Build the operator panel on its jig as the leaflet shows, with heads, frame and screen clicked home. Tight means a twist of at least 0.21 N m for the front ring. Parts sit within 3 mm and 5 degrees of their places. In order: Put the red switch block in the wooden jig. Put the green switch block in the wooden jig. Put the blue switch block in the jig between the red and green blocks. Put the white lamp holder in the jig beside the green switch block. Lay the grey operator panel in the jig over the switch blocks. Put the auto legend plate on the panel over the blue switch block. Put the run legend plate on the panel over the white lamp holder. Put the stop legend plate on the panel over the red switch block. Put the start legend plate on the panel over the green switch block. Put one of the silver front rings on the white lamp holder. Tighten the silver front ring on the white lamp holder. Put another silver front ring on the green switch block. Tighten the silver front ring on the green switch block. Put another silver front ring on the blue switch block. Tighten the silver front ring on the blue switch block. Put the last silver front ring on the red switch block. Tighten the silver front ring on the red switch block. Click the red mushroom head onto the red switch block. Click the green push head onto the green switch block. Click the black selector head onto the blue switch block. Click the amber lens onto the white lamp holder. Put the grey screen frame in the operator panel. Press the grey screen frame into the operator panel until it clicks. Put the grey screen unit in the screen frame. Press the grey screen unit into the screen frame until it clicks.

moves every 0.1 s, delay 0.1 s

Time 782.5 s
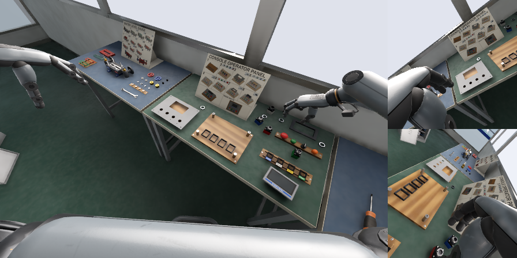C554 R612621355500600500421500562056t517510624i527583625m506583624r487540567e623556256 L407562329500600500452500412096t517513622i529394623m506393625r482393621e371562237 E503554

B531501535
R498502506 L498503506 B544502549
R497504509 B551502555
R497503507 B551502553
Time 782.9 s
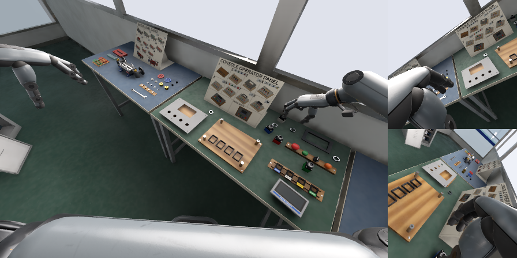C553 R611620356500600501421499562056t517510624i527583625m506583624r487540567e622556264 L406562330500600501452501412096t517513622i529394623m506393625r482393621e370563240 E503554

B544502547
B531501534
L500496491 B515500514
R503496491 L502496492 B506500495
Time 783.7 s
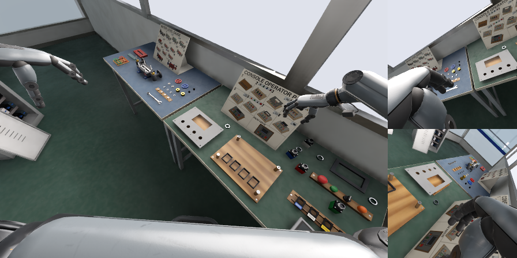C553 R612620356500600501421500562056t517510624i527583625m506583624r487540567e623556259 L407562330500600501452501412096t517513622i529394623m506393625r482393621e371563240 E503554

R501503504 L501502506 B535498432
L503499500 B537498429
B538497427
B536497428
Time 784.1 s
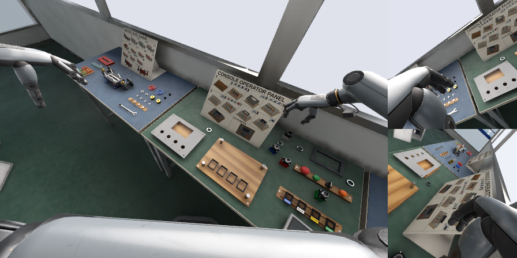C554 R612621354500600500421500562056t517510624i527583625m506583624r487540567e624556255 L407563329500600500452500412096t517513622i529394623m506393625r482393621e372562237 E503554

B533498436
B528498448
L498500499 B522499460
R499498498 B514499473
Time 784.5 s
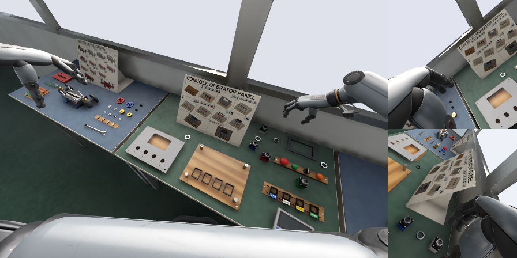C554 R612621354500600500421500562056t517510624i527583625m506583624r487540567e624556254 L407562329500600500452500412096t517513622i529394623m506393625r482393621e371562241 E503554

R499497497 B506499489
R498497497 L498499494
R497498498
L498500499
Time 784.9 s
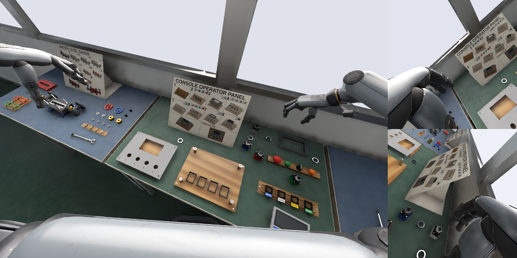C554 R612621355500600500421500562056t517510624i527583625m506583624r487540567e623556255 L407562329500600500452500412096t517513622i529394623m506393625r482393621e371562237 E503554

hold
hold
hold
hold
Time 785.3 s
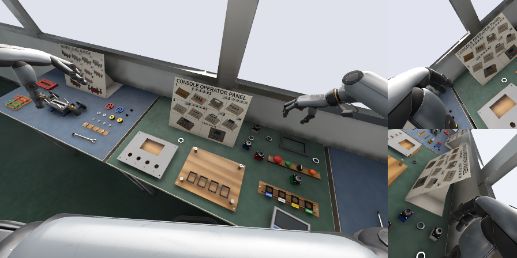C554 R611621355500600500421500562056t517510624i527583625m506583624r487540567e623556255 L407563329500600500452500412096t517513622i529394623m506393625r482393621e371562237 E503554

hold
hold
B500500500 E499500
E484502
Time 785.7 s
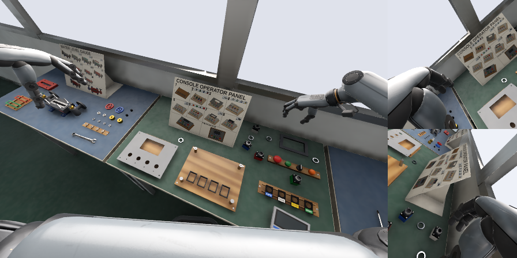C554 R611621355500600500421500562056t517510624i527583625m506583624r487540567e623556256 L407562329500600500452500412096t517513622i529394623m506393625r482393621e371562237 E503554

E455505
E422508
E398510
E391511
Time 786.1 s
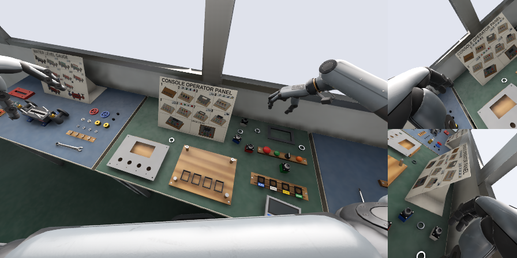C555 R598620366500600500415500553056t517510624i527583625m506583624r487540567e620556269 L397562319500600500462500408096t517513622i529394623m506393625r482393621e371562224 E497554

E403510
E433507
hold
hold
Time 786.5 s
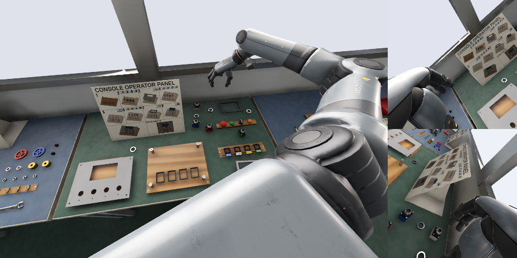C557 R525620397500600500400500508056t517510624i527583625m506583624r487540567e589555321 L368561264500600500508500400096t517513622i529394623m506393625r482393621e388561168 E470557

hold
hold
hold
hold
R500506494500499500500
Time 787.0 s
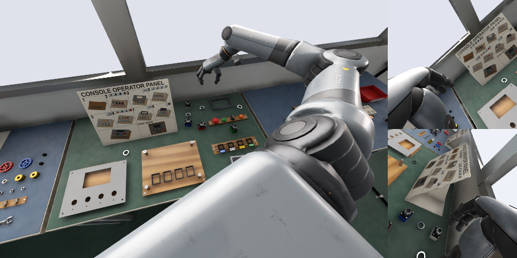C558 R517619399500600500400500503056t517510624i527583625m506583624r487540567e585555326 L366561258500600500513500401096t517513622i529394623m506393625r482393621e392561162 E467557

R500513486500497500500
R500522477500495500500
R499529470500494500500
R499535463500493500500
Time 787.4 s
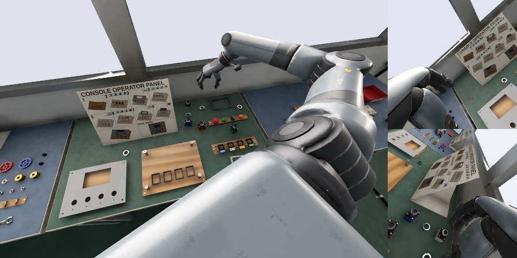C558 R517625393500600500400500499056t517510624i527583625m506583624r487540567e587555324 L366561258500600500513500401096t517513622i529394623m506393625r482393621e392561162 E467557

R499539458500492500500
R499541457500492500500
R499541458500492500500
R499537462500493500500e504506495
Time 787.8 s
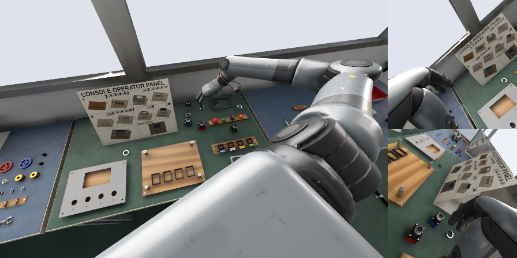C558 R516641376500600500401500488056t517510624i527583625m506583624r487540567e592557319 L366561258500600500513500401096t517513622i529394623m506393625r482393621e392561162 E467557

R499530468500494500500
R499522476500495500500
R500516484499497500500
R500508492499498500500
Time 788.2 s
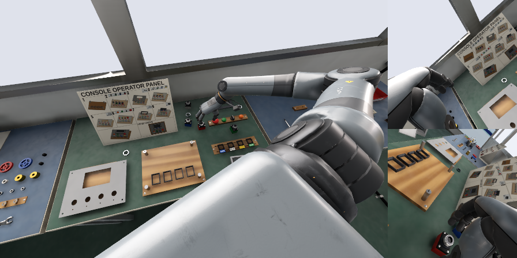C558 R516654362500600500402500480056t517510624i527583625m506583624r487540567e593560317 L366561258500600500513500401096t517513622i529394623m506393625r482393621e392561162 E467557

hold
hold
hold
hold
hold
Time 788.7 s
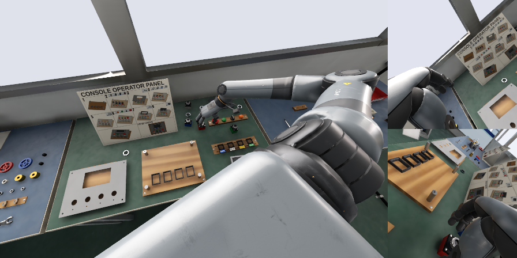C558 R516657359500600500403500477056t517510624i527583625m506583624r487540567e593561317 L366561258500600500513500401096t517513622i529394623m506393625r482393621e392561162 E467557

R499499500
hold
R500500500
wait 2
R493500506
R486501511
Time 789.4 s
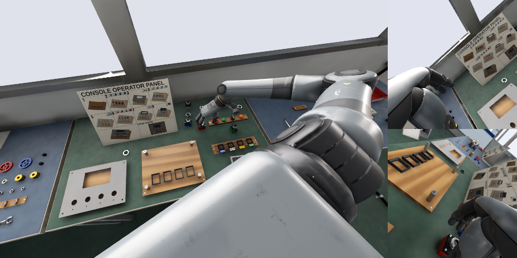C558 R516657359500600500403500477056t517510624i527583625m506583624r487540567e593561317 L366561258500600500513500401096t517513622i529394623m506393625r482393621e392561162 E467557

R484501513501501500500
R486501513
R492500507
hold
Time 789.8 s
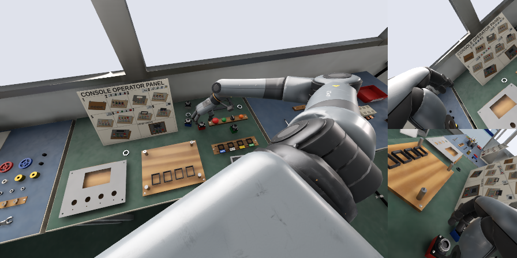C558 R510657364500600500402500478056t517510624i527583625m506583624r487540567e589566320 L366561258500600500513500401096t517513622i529394623m506393625r482393621e392561162 E467557

hold
R501500500
R500502500
R500509500
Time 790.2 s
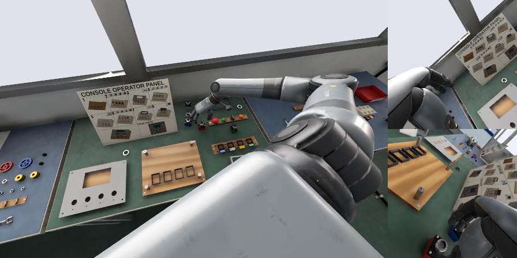C558 R509657365500600501402500478056t517510624i527583625m506583624r487540567e588566320 L366561258500600500513500401096t517513622i529394623m506393625r482393621e391561162 E467557

R500517500499499501500
R501524500
R501526500
R501521500
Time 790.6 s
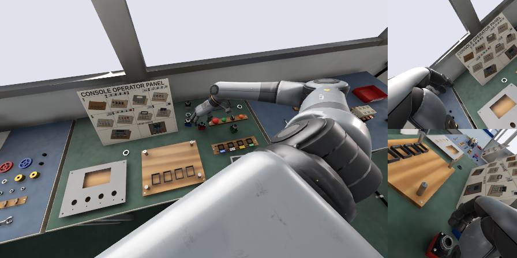C558 R509664365499600500403499477056t517510624i527583625m506583624r487540567e587571320 L366561258500600500513500401096t517513622i529394623m506393625r482393621e392561162 E467557

R500512500
R500505500
hold
R500500500
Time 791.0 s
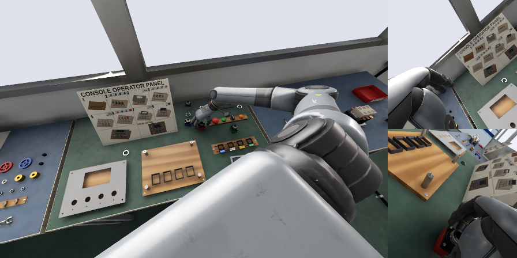C558 R509670365499600499403499477056t517510624i527583625m506583624r487540567e584575320 L366561258500600500513500401096t517513622i529394623m506393625r482393621e392561162 E467557

Rt500503500i500497500m500497500
Rt500506500i500495500m500495500
Rm500495500
Rt500504500i500495500m500495500
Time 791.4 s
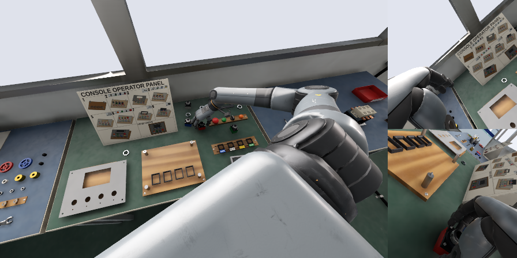C558 R509670365499600500403499477049t517514624i527580625m506579624r487540567e584575320 L366561258500600500513500401096t517513622i529394623m506393625r482393621e392561162 E467557

R500500500t500504500i500495500m500495500
Rt500504500i500495500m500495500
Rt500504500i499495500m500495500
Rt500504500i499495500m500495500
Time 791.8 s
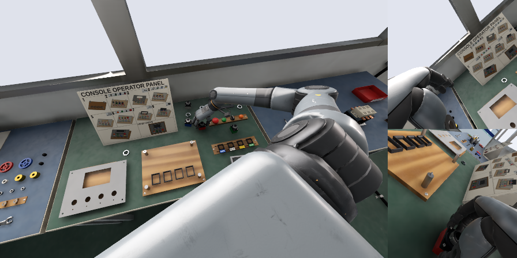C558 R509670365499600500403499477040t517518624i526574625m506574624r487540567e584576320 L366561258500600500513500401096t517513622i529394623m506393625r482393621e392561162 E467557

Rt500501500i500499500m500499500
Rt500509498i500497499m500498499r500500499
Rt501517496i500493498m500494498r500500497
Rt501520495i499490498m500491497
Rr500500497
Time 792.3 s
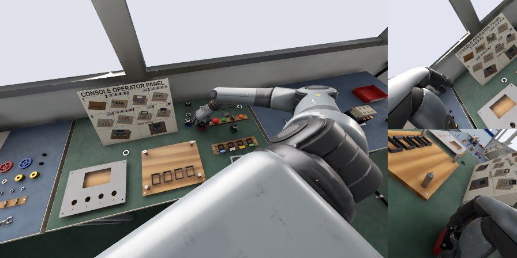C558 R509670365499600500403499477036t517520623i526572625m506572625r487540566e584576320 L366561258500600500513500401096t517513622i529394623m506393625r482393621e392561162 E467557

Rt502519496i499489498m500489497r500500497
Rr500500497
Rr500500497
hold
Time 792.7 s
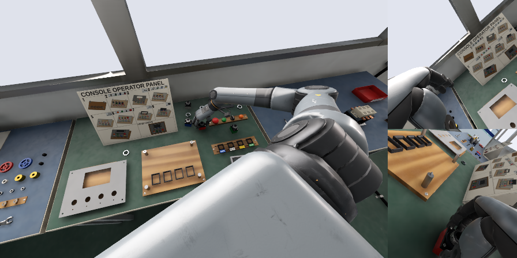C558 R509670365499600500403499477035t517521623i526572625m506572624r487540561e584576320 L366561258500600500513500401096t517513622i529394623m506393625r482393621e392561162 E467557

Rm500490497r500501497
hold
hold
R500493499r500501499
R500486496
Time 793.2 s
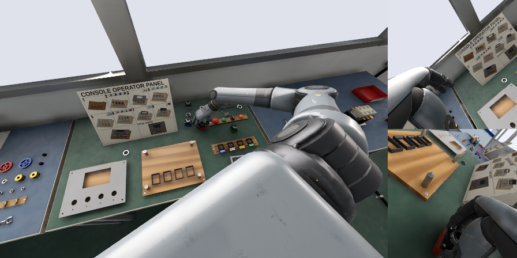C558 R509670365499600500403499477035t517521623i526572625m506572624r487541558e584576320 L366561258500600500513500401096t517513622i529394623m506393625r482393621e392561162 E467557

R503483486e512481498
R505485473
R508488459
R509491447500499500500
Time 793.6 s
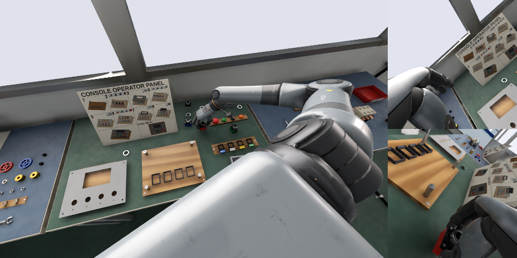C558 R510664359499600500403499477035t517521623i526572625m506572624r487542557e590568318 L366562258500600500513500401096t517513622i529394623m506393625r482393621e392561162 E467557

R506493441
R501495440
R492496441
R484497445
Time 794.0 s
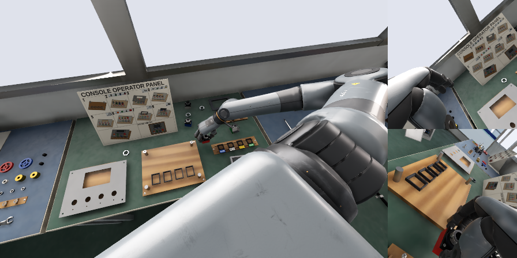C558 R512661335499600500403499477035t517521623i526572625m506572624r487542557e598557313 L366561258500600500513500401096t517513622i529394623m506393625r482393621e391561162 E467557

R480497454499502500500
R480497464500506500500
R484498475500516500500
R489499483500526501500
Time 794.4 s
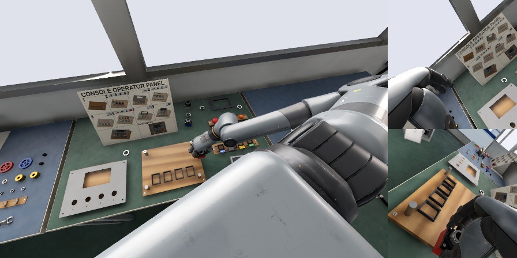C558 R506659316500600500402499479035t517521623i526572625m506572624r487542557e601561307 L366562258500600500513500401096t517513622i529394623m506393625r482393621e392561162 E467557

R492500487501532501500
R493501489501535500500
R493501489501535500500
R492501489502535500500
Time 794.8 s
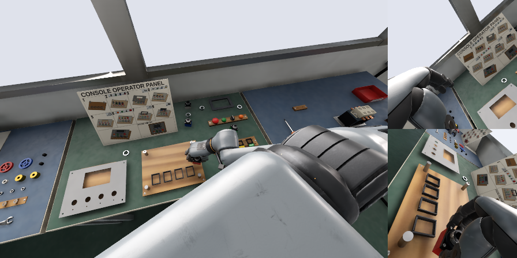C558 R501659309499600499402499518035t517521623i526572625m506572624r487542557e606581282 L366561258500600500513500401096t517513622i529394623m506393625r482393621e391561162 E467557

R491501488502534499500
R491502487501534499500
R491503487501534499500
R491503488501533499500t503520496r500501499
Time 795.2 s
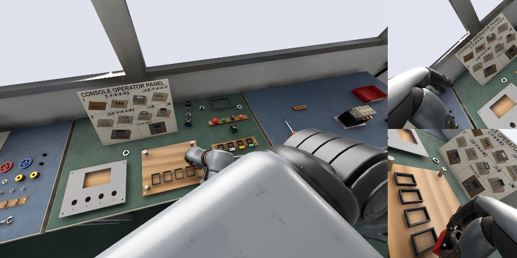C558 R497659304499600501429498570035t517521623i526572625m506572624r487542557e595598247 L366561258500600500513500401096t517513622i529394623m506393625r482393621e392561162 E467557

R491504489501530500500
R492506491501525500500e468506472
R495508495501518499500e484507494
R498508499500512500500e492505501
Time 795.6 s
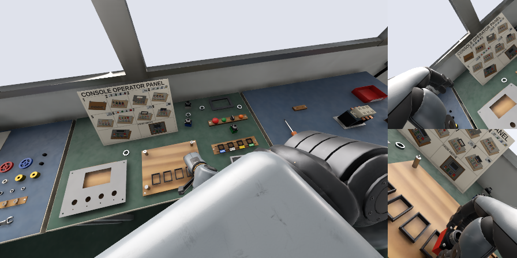C557 R494660300499600502467498594035t517520624i526572625m506571624r486543556e577601226 L366561258500600500513500401096t517513622i529394623m506393625r482393621e392561163 E467557

R500505500e495502500
R501502500500501500500
R500500499
hold
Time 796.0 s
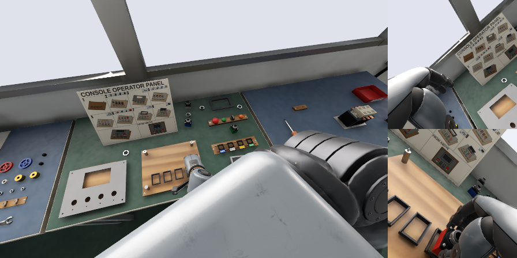C558 R493662299500600502478498597035t517520624i526572625m506571624r486543556e574603226 L366561258500600500513500401096t517513622i529394623m506393625r482393621e391561162 E467557

hold
hold
R498500503500499500500
R497500504500498501500
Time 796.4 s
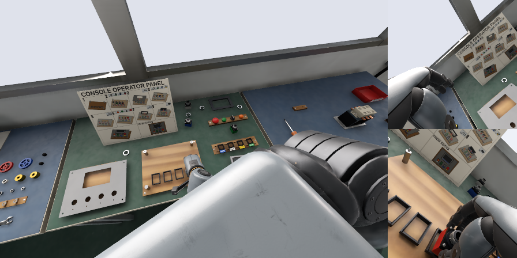C558 R493662299500600502478498597035t517520624i526572625m506571624r486543556e574603226 L366561258500600500513500401096t517513622i529394623m506393625r482393621e392561162 E467557

R498500503
R499501501
R500503500
R500505500
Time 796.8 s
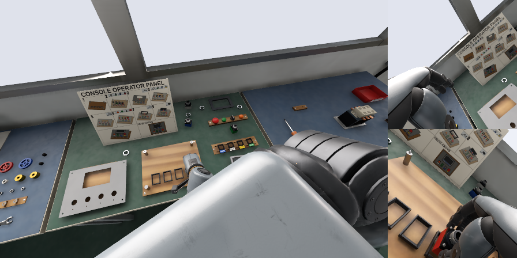C558 R492662300499600502476497597035t517520624i526572625m506571624r486543556e574604227 L366561258500600500513500401096t517513622i529394623m506393625r482393621e392561162 E467557

R500505500
R500505500
R500505500
R500505500
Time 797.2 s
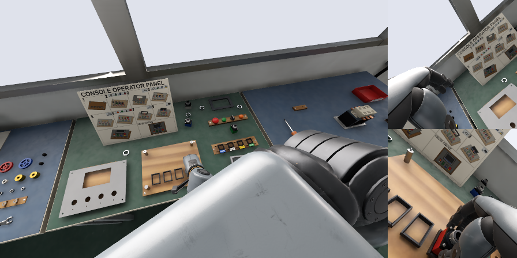C558 R492664300499600502476497597035t517520624i526572625m506571624r486543556e574604227 L366561258500600500513500401096t517513622i529394623m506393625r482393621e392561162 E467557

R500504500
R500503500t501515497i499492499m500493498
Rt500505499i500497499m500497499
Rt500499500i500501500m500501500
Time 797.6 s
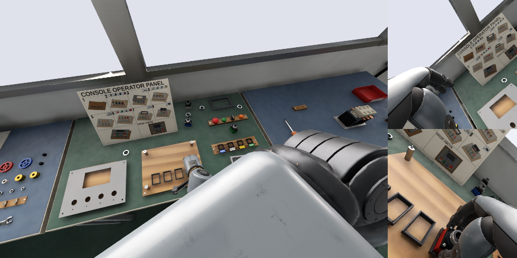C558 R492666300499600503476497597035t517520624i526572625m506571624r486543556e574604227 L366561258500600500513500401096t517513622i529394623m506393625r482393621e392561162 E467557

Rt500499500i500501500m500501500
Rt500498500i500502500m500502500
Rt500498500i500502500m500502500
Rt500495500i501505500m500505500r500499502
Rt500495500i501506500m500506500r500499505
